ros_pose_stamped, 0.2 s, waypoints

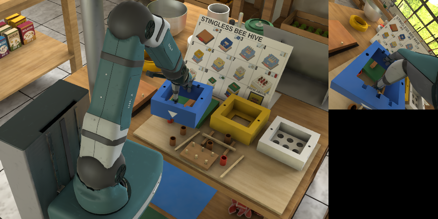R 33 516 170, 0 2 -100, -2 100 2, 86, tips 14 0 126, 21 104 125, 4 99 128. Base. Camera 456 -488 1053, -33 68 -66, 88 46 4
pose: {position: {x: 0.0329, y: 0.5155, z: 0.1704}, orientation: {x: 0.012, y: -1.000, z: -0.012, w: 0.000}}
gripper: {position: 0.0862}
thumb: {thumb_x: 0.0135, thumb_y: 0.0004, thumb_z: 0.1262}
index: {index_x: 0.0212, index_y: 0.1039, index_z: 0.1249}
middle: {middle_x: 0.0038, middle_y: 0.0995, middle_z: 0.1276}
base: {forward: 0.0000, left: 0.0000, turn_left: 0.000}

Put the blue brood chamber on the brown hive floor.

pose: {position: {x: 0.0331, y: 0.5153, z: 0.1720}, orientation: {x: 0.012, y: -1.000, z: -0.012, w: 0.000}}
gripper: {position: 0.0960}
thumb: {thumb_x: 0.0192, thumb_y: -0.0437, thumb_z: 0.1041}
index: {index_x: 0.0212, index_y: 0.1054, index_z: 0.1236}
middle: {middle_x: 0.0005, middle_y: 0.1383, middle_z: 0.1106}
base: {forward: -0.0058, left: 0.0000, turn_left: 0.000}
